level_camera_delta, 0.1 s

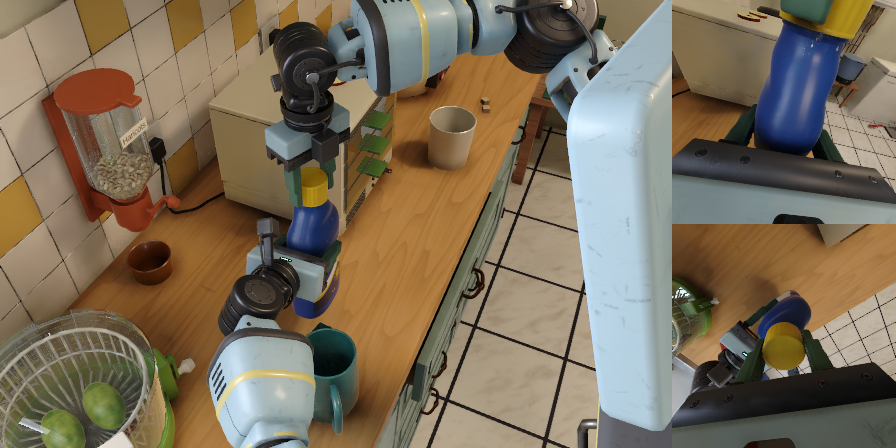R -40 603 678, 1 100 -1, 74 0 67, 48. L -40 717 676, 36 32 88, 92 -1 -38, 64. Camera 1784, 0 71 71, 100 1 0

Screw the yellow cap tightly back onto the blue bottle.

R499501500501553501495 L501498500501500500497
